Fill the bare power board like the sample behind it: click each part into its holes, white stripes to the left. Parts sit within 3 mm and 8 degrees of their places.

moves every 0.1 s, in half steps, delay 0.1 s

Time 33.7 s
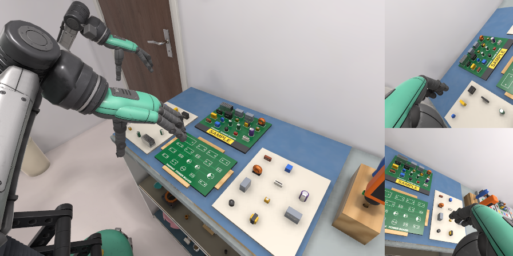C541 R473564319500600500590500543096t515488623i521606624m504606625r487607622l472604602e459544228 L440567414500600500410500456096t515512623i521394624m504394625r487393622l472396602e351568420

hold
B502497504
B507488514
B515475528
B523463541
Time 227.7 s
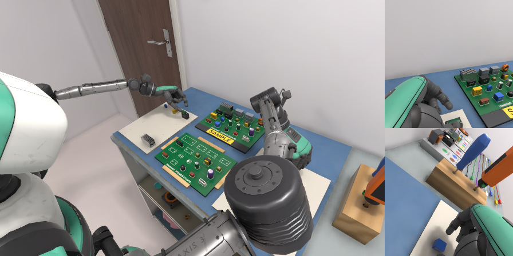C541 R564623346500600500573500431021t515521624i515571625m507544574r490540566l479539559e519561284 L476617428553576463431514429011t515472625i515435626m506457574r490460566l478461560e356577396

L500498500
hold
L500500500
L500508500502502501500
L501518498
L501522498e504500502
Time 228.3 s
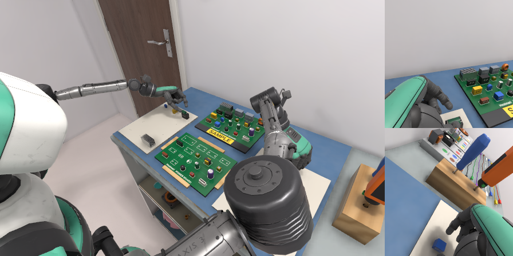C541 R564623346500600500573500431021t515521624i515571625m507544574r490540566l479539559e519561284 L476619428553576463430514430011t515472625i515435626m506457574r490460566l478461560e356578396

L500520500
L500514500
L498508499
hold
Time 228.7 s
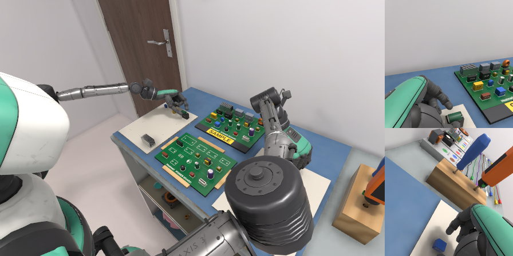C541 R564623346500600500573500431021t515521624i515571625m507544574r490540566l479539559e519561284 L476622428553576463430514430011t515472625i515435626m506457574r490460566l478461560e357578396

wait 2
L501500498t500496500i500503500
Lt500494500i500505500
Li500505500
Lt500495500i501506500
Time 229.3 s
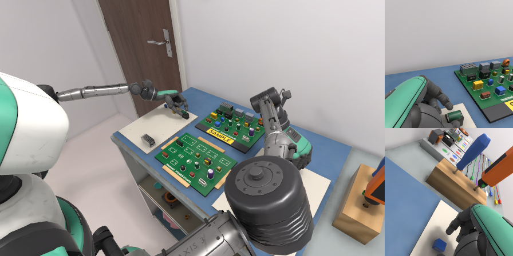C541 R564623346500600500573500431021t515521624i515571625m507544574r490540566l479539559e519562284 L476622428553576463430514430005t515468625i515438626m506457574r490460566l478461560e357578396

Lt500495500i501506500
Lt500495500i501506500
Lt500494500i501507500
Lt500494499i501507499
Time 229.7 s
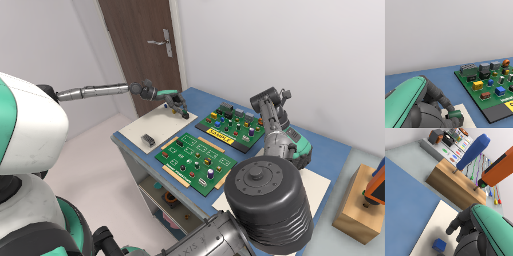C541 R564623346500600500573500431021t515521624i515571625m507544574r490540566l479539559e519561284 L476622428553576463430515430000t515464625i516443626m506457575r490460566l478461560e356578396

Lt500494499
Lt500493497i501508497m500500499r500500499l501500499
Lt500489496i501510496m500500497r500500497l501500497
hold
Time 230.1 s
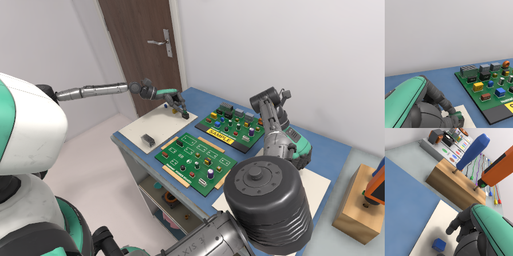C541 R564623346500600500573500431021t515521624i515571625m507544574r490540566l479539559e519562284 L476621428553576463430515430000t516461624i517447626m506457574r490460566l479461559e356578396

Lt500493498i500505498m500500497r500500497
L501510498t500495499m500500497r500500497l501499498
L501508498t500494498i501506498m500500497l501499498
L501504498t501493498i501508497m500500497r500499497l501499498
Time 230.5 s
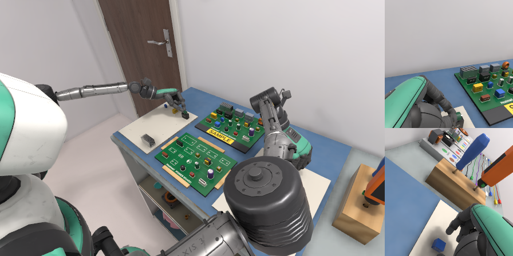C541 R564623346500600500573500431021t515521624i515571625m507544574r490540566l479539559e519562284 L476620428554576463430515430000t515458624i517449625m506456571r490460562l479461556e356578396

L500504500t501492497i501509496m500500497l500500498
L498502499t502492497i502510496m500500497r500499498l500500498
L497502501i502508497m500500497r499499498l500500498
L499498502i501508497m500500497l500499498
